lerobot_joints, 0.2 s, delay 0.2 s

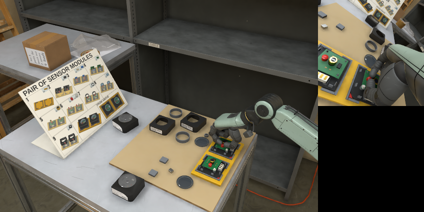R joints 26 -7 113 4 -67 -7, 503 -173 40, 3 -1 -100, 94 -35 3, 0, tips 23 43 128, 25 67 131, 8 53 78, -14 51 69. Torso joints 832. Base. Camera 416 696 829, 30 -76 -58, -94 -34 -3
{"j1.pos": 26.5, "j2.pos": -6.8, "j3.pos": 112.6, "j4.pos": 4.3, "j5.pos": -67.2, "j6.pos": -6.5, "grip.pos": 0, "thumb_x.pos": 22.6, "thumb_y.pos": 42.6, "thumb_z.pos": 128.3, "index_x.pos": 25.1, "index_y.pos": 67.1, "index_z.pos": 131.0, "middle_x.pos": 8.3, "middle_y.pos": 53.3, "middle_z.pos": 78.3, "ring_x.pos": -13.5, "ring_y.pos": 50.6, "ring_z.pos": 69.2, "t1.pos": 832.1, "forward.pos": 0.0, "left.pos": 0.0, "turn_left.pos": 0.0}

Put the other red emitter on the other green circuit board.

{"j1.pos": 26.3, "j2.pos": -7.0, "j3.pos": 113.1, "j4.pos": 4.2, "j5.pos": -67.4, "j6.pos": -6.4, "grip.pos": 0, "thumb_x.pos": 22.7, "thumb_y.pos": 41.6, "thumb_z.pos": 128.3, "index_x.pos": 24.9, "index_y.pos": 68.1, "index_z.pos": 131.0, "middle_x.pos": 8.3, "middle_y.pos": 53.3, "middle_z.pos": 79.0, "ring_x.pos": -13.5, "ring_y.pos": 50.6, "ring_z.pos": 70.2, "t1.pos": 831.9, "forward.pos": 0.0, "left.pos": 0.0, "turn_left.pos": 0.0}
